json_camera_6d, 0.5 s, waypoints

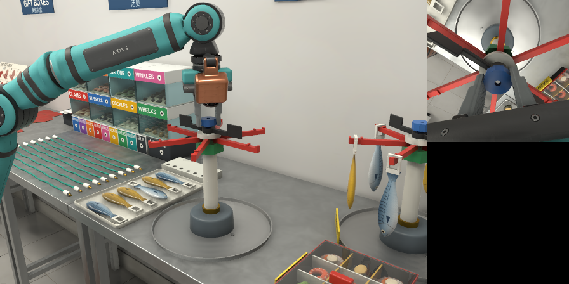R -12 -51 937, 3 95 31, 99 -7 11, 35. Base. Camera 528, -3 -95 -31
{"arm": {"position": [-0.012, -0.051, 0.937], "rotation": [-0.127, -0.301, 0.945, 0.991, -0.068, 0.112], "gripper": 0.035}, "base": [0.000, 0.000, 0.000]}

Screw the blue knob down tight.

{"arm": {"position": [-0.011, -0.052, 0.938], "rotation": [0.144, -0.308, 0.940, 0.989, 0.017, -0.146], "gripper": 0.000}, "base": [0.000, 0.000, 0.000]}
